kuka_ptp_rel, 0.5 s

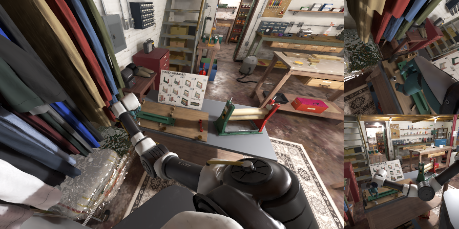R joints 44 -12 65 -22 -76 19, 649 -155 109, -6 -1 -100, 96 -26 -6, 17, tips 15 24 124, 15 70 125, 6 44 74, -10 40 66, -22 39 60. Torso joints 346. Base. Head -35 43. Camera 78 -49 674, 57 -41 -71, -57 -82 2

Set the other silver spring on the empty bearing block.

PTP_REL {A1 -0.01, A2 -0.05, A3 0.02, A4 -0.06, A5 -0.01, A6 0.01}
GRIP(17.7)
SET_base({forward -0.2, left 0.1, turn_left 0.59})
